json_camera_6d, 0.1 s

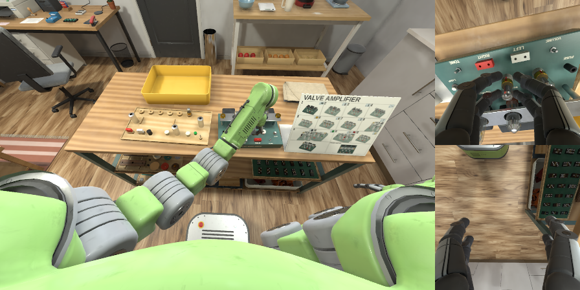R 600 234 567, 0 52 86, 1 -86 52, 126, tips 18 -74 147, 18 74 147, -18 74 147, -18 -74 147. L 170 -78 740, 3 37 93, -97 -20 12, 17, tips 19 17 147, 18 -17 147, -18 -17 147, -18 17 147. Base. Camera 1476, 0 -52 -86
{"right": {"position": [0.600, 0.234, 0.567], "rotation": [-1.000, -0.007, 0.008, 0.010, -0.856, 0.517], "gripper": 0.126, "thumb": [0.018, -0.074, 0.147], "index": [0.018, 0.074, 0.147], "middle": [-0.018, 0.074, 0.147], "ring": [-0.018, -0.074, 0.147]}, "left": {"position": [0.170, -0.078, 0.740], "rotation": [-0.234, 0.905, -0.354, -0.972, -0.205, 0.118], "gripper": 0.017, "thumb": [0.019, 0.017, 0.147], "index": [0.018, -0.017, 0.147], "middle": [-0.018, -0.017, 0.147], "ring": [-0.018, 0.017, 0.147]}, "base": [0.000, 0.000, 0.000]}

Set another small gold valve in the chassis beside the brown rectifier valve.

{"right": {"position": [0.600, 0.234, 0.567], "rotation": [-1.000, -0.007, 0.008, 0.010, -0.856, 0.518], "gripper": 0.126, "thumb": [0.018, -0.074, 0.147], "index": [0.018, 0.074, 0.147], "middle": [-0.018, 0.074, 0.147], "ring": [-0.018, -0.074, 0.147]}, "left": {"position": [0.170, -0.077, 0.742], "rotation": [-0.234, 0.906, -0.353, -0.972, -0.205, 0.119], "gripper": 0.017, "thumb": [0.019, 0.017, 0.147], "index": [0.018, -0.016, 0.146], "middle": [-0.018, -0.008, 0.144], "ring": [-0.018, 0.006, 0.143]}, "base": [0.000, 0.000, 0.000]}
